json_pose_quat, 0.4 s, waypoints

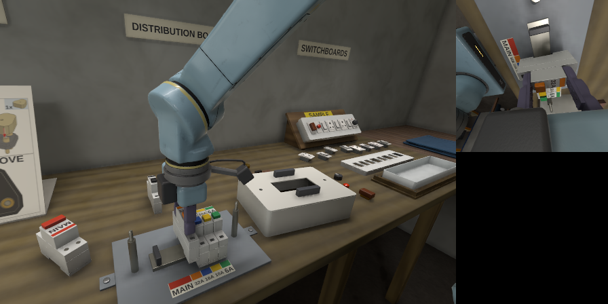R 398 133 86, 0 -1 -100, 100 0 0, 45. Camera 106 238 333, 81 -48 -35, -49 -87 6
{"arm": {"position": [0.398, 0.133, 0.086], "rotation": [0.003, 0.708, 0.706, -0.001], "gripper": 0.045}}

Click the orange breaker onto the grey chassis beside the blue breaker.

{"arm": {"position": [0.398, 0.133, 0.059], "rotation": [0.003, 0.708, 0.706, 0.000], "gripper": 0.035}}
